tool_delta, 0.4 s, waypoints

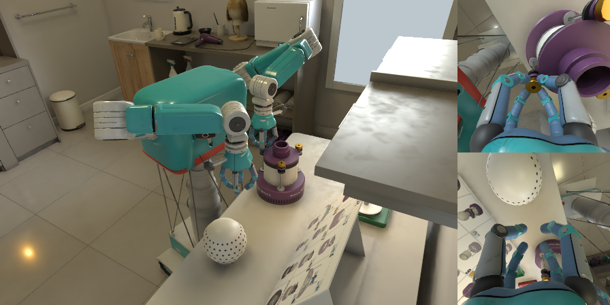R -8 579 712, 0 100 0, 19 0 98, 33, tips 0 -23 123, 23 0 123, 0 23 123, -24 0 123. L 84 608 969, -1 100 -1, 97 1 -23, 19, tips 0 16 123, 16 0 122, 0 -16 122, -16 0 122. Base. Camera 783, -3 55 84, 100 6 0

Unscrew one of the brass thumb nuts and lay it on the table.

R501500500500500500501t500500500i501500501m500501500r500500501 L499498498500499429485t500489494i483500491m500516491r518500490 B500500500
